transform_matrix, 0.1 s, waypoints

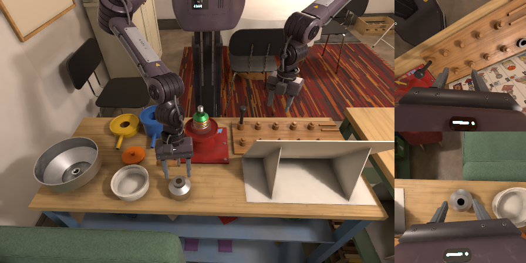R 662 -123 94, 31 3 -95, 6 -100 -1, 60. L 413 252 161, 0 -1 -100, 58 82 0, 55. Base. Camera 1072 -38 691, -71 -2 -70, 1 100 -4
right matrix: 0.949 0.060 0.310 0.662 0.054 -0.998 0.025 -0.123 0.311 -0.007 -0.950 0.094; gripper: 0.060
left matrix: -0.817 0.577 0.004 0.413 0.577 0.817 -0.005 0.252 -0.006 -0.002 -1.000 0.161; gripper: 0.055
base: 0.000 0.000 0.000

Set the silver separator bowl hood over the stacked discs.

right matrix: 0.948 0.059 0.312 0.662 0.054 -0.998 0.025 -0.124 0.313 -0.007 -0.950 0.095
left matrix: -0.834 0.551 0.002 0.413 0.551 0.834 -0.001 0.260 -0.002 0.001 -1.000 0.160
base: -0.001 0.000 0.000
